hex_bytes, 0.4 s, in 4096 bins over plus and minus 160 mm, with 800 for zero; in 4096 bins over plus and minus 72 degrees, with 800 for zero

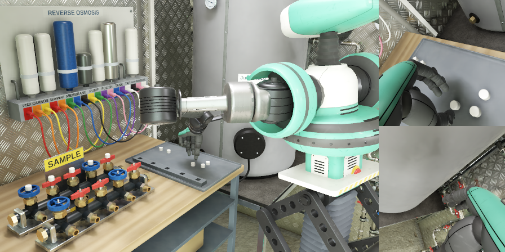R 553 197 1394, 0 100 -1, -13 1 99, 96, tips 15 -12 123, 21 106 124, 4 106 125, -13 107 122, -28 104 102. L 22 544 1257, 0 100 0, 38 0 -93, 30, tips 15 -24 124, 24 -69 125, 7 -69 125, -10 -40 66, -22 -39 59. Base. Camera 597, 0 32 95, 100 -1 0

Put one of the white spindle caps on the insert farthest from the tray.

8008008008008008000008008008008008008008008008008008008008008008007F87F1948800800800B16800800800800800800800800800800800800800800800800800800
